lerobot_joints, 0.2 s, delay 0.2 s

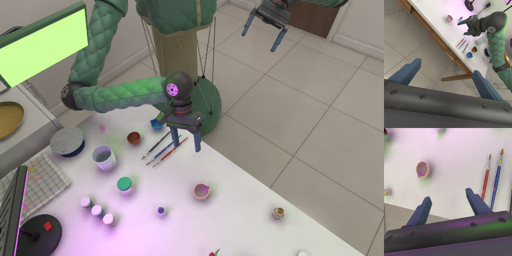R joints 47 40 -44 113 -141 101 95, 803 -238 94, 46 -10 -88, -68 -67 -29, 74. L joints 54 59 -43 141 73 -63 -131, 588 122 264, 43 -66 -62, -54 -74 40, 110. Torso joints 560. Camera 1234 -346 796, -57 17 -81, 35 94 -4
{"right_j1.pos": 47.4, "right_j2.pos": 40.3, "right_j3.pos": -43.5, "right_j4.pos": 113.4, "right_j5.pos": -141.3, "right_j6.pos": 100.9, "right_j7.pos": 95.1, "right_grip.pos": 67, "left_j1.pos": 53.6, "left_j2.pos": 58.6, "left_j3.pos": -43.2, "left_j4.pos": 140.8, "left_j5.pos": 73.3, "left_j6.pos": -63.3, "left_j7.pos": -130.9, "left_grip.pos": 100, "t1.pos": 560.1}

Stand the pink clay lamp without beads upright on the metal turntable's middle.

{"right_j1.pos": 61.3, "right_j2.pos": 35.7, "right_j3.pos": -61.3, "right_j4.pos": 97.9, "right_j5.pos": -149.1, "right_j6.pos": 102.5, "right_j7.pos": 93.6, "right_grip.pos": 67, "left_j1.pos": 53.6, "left_j2.pos": 58.6, "left_j3.pos": -43.1, "left_j4.pos": 140.9, "left_j5.pos": 73.4, "left_j6.pos": -63.3, "left_j7.pos": -130.9, "left_grip.pos": 100, "t1.pos": 560.0}
